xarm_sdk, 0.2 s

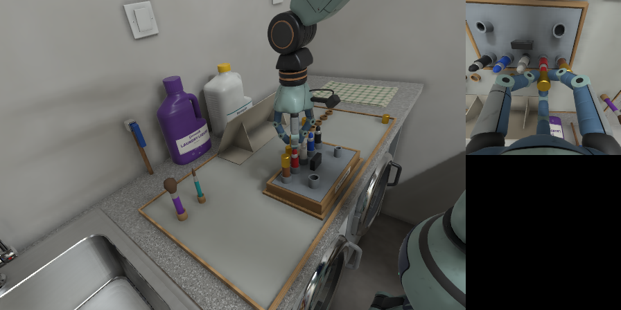R 364 -4 147, -1 0 -100, 47 89 0, 16, tips 0 -15 146, 14 8 146, -14 8 146. Base. Camera 96 469 475, 61 -58 -55, -75 -65 -15
arm.set_servo_cartesian([363.6, -3.7, 147.3, -179.9, -0.4, 152.3])
arm.set_gripper_position(94)
arm.move_thumb(0.0, -15.1, 145.9)
arm.move_index(13.9, 8.3, 146.2)
arm.move_middle(-14.0, 8.2, 146.1)
base.move(0.0, 0.0, 0.0)

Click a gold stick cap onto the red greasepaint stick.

arm.set_servo_cartesian([364.0, -3.3, 145.4, -179.8, -0.6, 152.2])
arm.set_gripper_position(4)
arm.move_thumb(0.0, -5.3, 141.4)
arm.move_index(0.7, 0.4, 138.8)
arm.move_middle(-0.7, 0.5, 138.8)
